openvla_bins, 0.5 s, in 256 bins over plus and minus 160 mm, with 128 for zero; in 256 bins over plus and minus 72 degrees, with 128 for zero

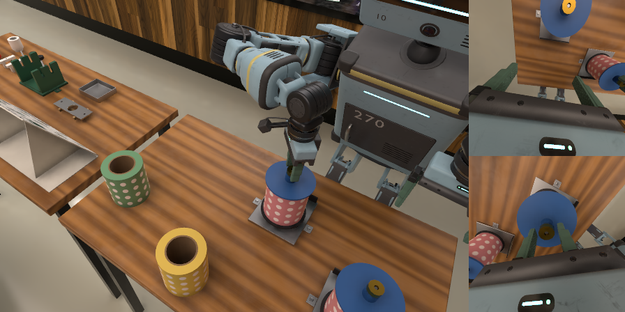R 148 34 786, -3 70 72, -8 -72 69, 41. L 365 112 568, -3 69 72, -78 -46 42, 110. Base. Camera 793, 3 -69 -72

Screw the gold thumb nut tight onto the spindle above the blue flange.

128 128 128 131 56 53 96 128 128 128 128 128 128 255 128 128 128
